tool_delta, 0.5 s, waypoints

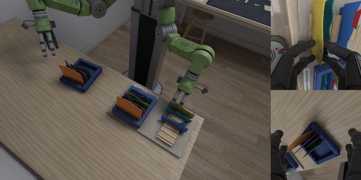R -391 595 637, 12 89 -45, -27 46 84, 126, tips 19 -74 147, 18 74 147, -18 74 147, -18 -74 147. L 249 684 400, -20 92 -33, -48 -39 -79, 12, tips 18 20 146, 18 -8 146, -18 -8 147, -18 20 147. Base. Camera 1574, 5 82 56, 100 -6 0

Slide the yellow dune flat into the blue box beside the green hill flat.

R500500500t500500500i500500500m500500500r500499500 L500500500500500500488t500496500i500509496m500509496r500497499 B500500500
